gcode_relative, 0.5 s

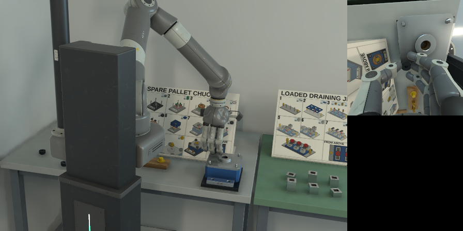R 443 -168 849, -3 0 -100, -99 -11 4, 22, tips 0 -21 175, 30 14 177, 0 24 179, -30 13 177. Base. Camera -1125 -732 1575, 85 41 -34, 44 -90 3

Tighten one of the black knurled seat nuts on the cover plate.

G91 G1 X-1.6 Y-1.6 Z-0.2 A0.1 B0.0 C-58.6 S7.2
M100 (thumb) 0.0 -4.4 2.0
M100 (index) 0.0 1.0 1.0
M100 (middle) 0.0 1.3 1.3
